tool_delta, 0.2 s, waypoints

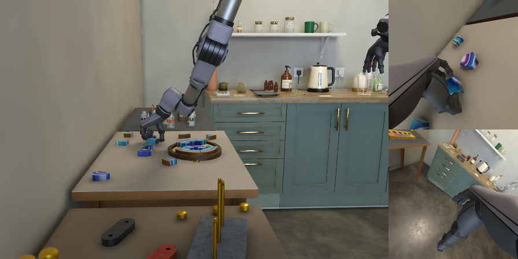R 748 73 1578, 0 100 0, -5 0 100, 96, tips 15 -12 123, 26 105 124, 5 106 125, -16 106 122, -40 102 103. L -176 371 1528, 0 100 0, 94 0 -35, 21, tips 15 -21 108, 23 -71 109, 5 -44 72, -11 -40 64, -27 -38 57. Base. Camera 375, 0 20 98, 100 0 0

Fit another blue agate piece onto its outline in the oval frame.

R500500500 L498504480500500502485t501493499i500508498m500500495r500500496l500500497 B500500500
